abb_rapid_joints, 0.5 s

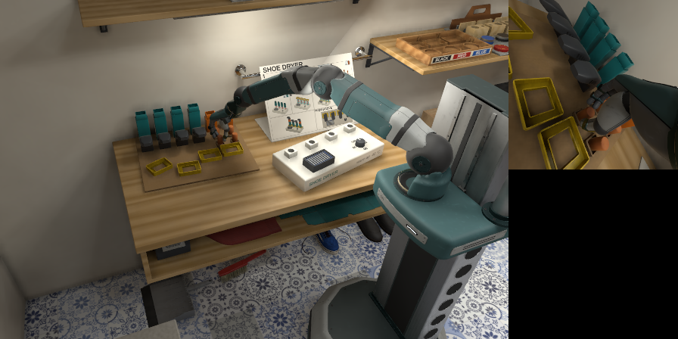R joints 61 66 57 20 0, 439 -657 850, 0 0 -100, 48 -88 0, 31, tips 15 24 124, 23 69 125, 7 70 125. Torso joints 628. Base. Camera 827 643 1751, -30 -73 -62, -93 37 1
MoveAbsJ [61.2,65.9,56.6,20.4,0.2], vmax, fine, tool0;
g_MoveTo 31.3;
Set_thumb [14.8,23.5,123.9];
Set_index [23.5,69.4,125.5];
Set_middle [6.5,70.3,125.2];
Set_torso [628.4];
Set_base [0.0,0.0,0.0];

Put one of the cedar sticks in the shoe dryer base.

MoveAbsJ [61.2,65.9,56.5,20.4,0.2], vmax, fine, tool0;
g_MoveTo 1.8;
Set_thumb [15.7,36.8,122.6];
Set_index [22.7,58.6,124.6];
Set_middle [6.7,58.7,124.0];
